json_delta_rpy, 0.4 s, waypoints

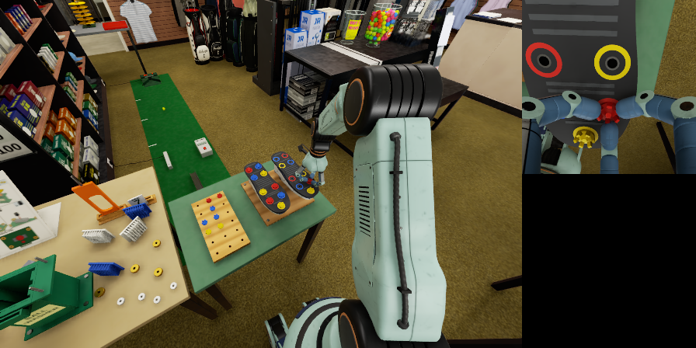R 462 -185 132, -7 3 -100, -32 -95 -1, 18, tips 0 -18 131, 15 8 132, -14 9 133. Base. Camera 45 183 773, 62 -22 -76, -34 -94 0

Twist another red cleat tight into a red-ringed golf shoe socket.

{"arm": {"position": {"x": 1.3, "y": 0.6, "z": 2.6}, "rotation": {"roll": -3.4, "pitch": 0.2, "yaw": -44.4}, "grip": 0.02, "thumb": {"thumb_x": 0.0, "thumb_y": 7.2, "thumb_z": -3.3}, "index": {"index_x": -12.2, "index_y": -6.3, "index_z": -8.9}, "middle": {"middle_x": 12.0, "middle_y": -8.4, "middle_z": -10.6}}, "base": {"forward": 0.1, "left": 0.0, "turn_left": 0.0}}
